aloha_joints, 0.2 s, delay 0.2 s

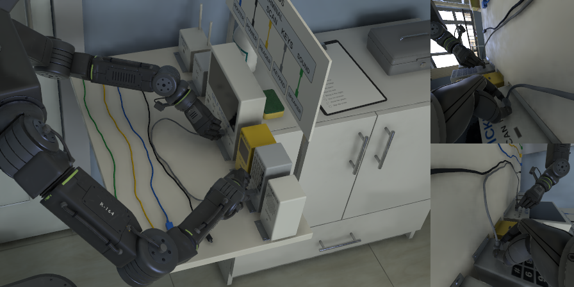R joints 41 45 -63 85 73 -22 -78, 592 -177 897, 70 -6 -71, 7 100 -1, 3, tips 16 30 104, 14 53 106, 6 38 53, -8 36 47, -19 35 43. L joints 34 20 -45 75 58 -38 -94, 614 46 897, 76 -4 -65, 13 99 10, 3, tips 15 -29 104, 14 -52 105, 6 -38 53, -9 -36 47, -18 -35 43. Torso joints 826. Base. Camera -84 -1143 2263, 35 60 -72, 90 -42 9
[0.599, 0.342, -0.785, 1.309, 1.012, -0.665, -1.640, 0.04, 0.015, -0.029, 0.104, 0.014, -0.052, 0.105, 0.006, -0.038, 0.053, -0.009, -0.036, 0.047, -0.018, -0.035, 0.043, 0.708, 0.780, -1.108, 1.476, 1.279, -0.390, -1.356, 0.03, 0.016, 0.030, 0.104, 0.014, 0.053, 0.106, 0.006, 0.038, 0.053, -0.008, 0.036, 0.047, -0.019, 0.035, 0.043, 0.826, 0.000, 0.000, 0.000]

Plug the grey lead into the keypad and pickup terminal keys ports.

[0.629, 0.319, -0.787, 1.241, 1.030, -0.650, -1.676, 0.00, 0.017, -0.060, 0.088, 0.019, -0.021, 0.089, 0.006, -0.038, 0.053, -0.009, -0.036, 0.047, -0.018, -0.035, 0.043, 0.730, 0.755, -1.112, 1.418, 1.315, -0.396, -1.401, 0.00, 0.017, 0.060, 0.087, 0.020, 0.020, 0.088, 0.006, 0.038, 0.054, -0.009, 0.036, 0.047, -0.018, 0.035, 0.044, 0.826, 0.000, 0.000, 0.000]
